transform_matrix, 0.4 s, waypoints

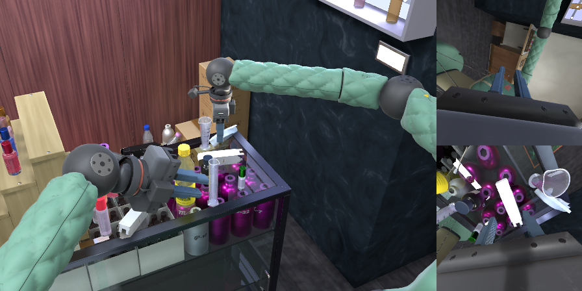R 930 -6 121, 0 0 -100, 91 -41 0, 56. L 470 277 367, -1 -88 -47, 0 -47 88, 21. Base. Camera -106 534 916, 72 -37 -59, -45 -89 2
right matrix: 0.414 0.910 -0.002 0.930 0.910 -0.414 -0.001 -0.006 -0.001 -0.002 -1.000 0.121; gripper: 0.056
left matrix: 1.000 0.004 -0.006 0.470 -0.003 -0.469 -0.883 0.277 -0.006 0.883 -0.469 0.367; gripper: 0.021
base: 0.000 0.000 0.000

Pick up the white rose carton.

right matrix: 0.280 0.960 -0.003 0.935 0.960 -0.280 -0.004 -0.003 -0.005 -0.001 -1.000 0.054
left matrix: 1.000 0.002 -0.005 0.470 -0.004 -0.469 -0.883 0.277 -0.005 0.883 -0.469 0.370
